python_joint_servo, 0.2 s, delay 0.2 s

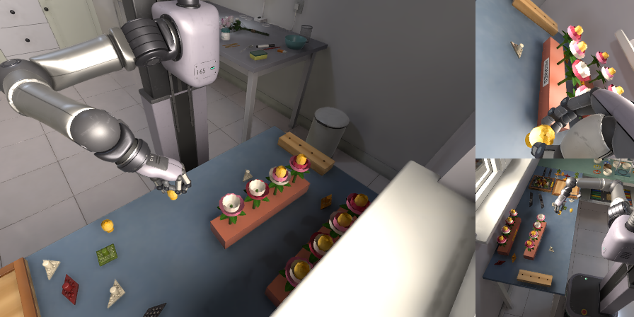R joints 132 99 49 114 -72 -65 -42, 398 -298 125, 0 0 -100, 58 81 0, 19, tips 13 22 104, 20 53 105, 6 54 105, -8 34 52. Torso joints 703. Base. Camera 723 -423 549, -51 50 -70, 66 75 6
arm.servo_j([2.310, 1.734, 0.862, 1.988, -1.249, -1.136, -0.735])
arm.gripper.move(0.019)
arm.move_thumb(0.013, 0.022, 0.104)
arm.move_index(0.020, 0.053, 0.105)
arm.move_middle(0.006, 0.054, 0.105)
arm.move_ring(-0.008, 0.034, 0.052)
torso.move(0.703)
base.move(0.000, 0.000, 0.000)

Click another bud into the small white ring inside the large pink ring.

arm.servo_j([2.312, 1.447, 0.850, 1.994, -1.427, -0.905, -0.104])
arm.gripper.move(0.004)
arm.move_thumb(0.013, 0.026, 0.103)
arm.move_index(0.020, 0.052, 0.105)
arm.move_middle(0.006, 0.052, 0.104)
arm.move_ring(-0.008, 0.035, 0.051)
